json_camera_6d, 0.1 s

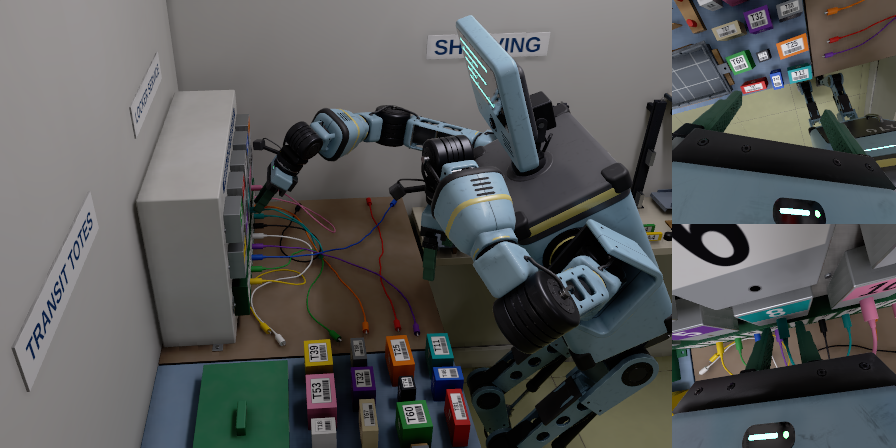R -195 -51 1696, -57 72 40, -6 -52 85, 32. L 193 60 1256, 1 84 54, 41 -49 77, 110. Base. Camera 1056, -1 -85 -53
{"right": {"position": [-0.195, -0.051, 1.696], "rotation": [-0.822, -0.456, -0.341, -0.062, -0.524, 0.850], "gripper": 0.032}, "left": {"position": [0.193, 0.060, 1.256], "rotation": [-0.913, -0.213, 0.347, 0.407, -0.494, 0.769], "gripper": 0.110}, "base": [0.000, 0.000, 0.000]}

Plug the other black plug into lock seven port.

{"right": {"position": [-0.177, -0.078, 1.694], "rotation": [-0.822, -0.498, -0.275, 0.034, -0.525, 0.850], "gripper": 0.032}, "left": {"position": [0.193, 0.060, 1.256], "rotation": [-0.914, -0.213, 0.345, 0.405, -0.493, 0.770], "gripper": 0.110}, "base": [0.000, 0.000, 0.000]}
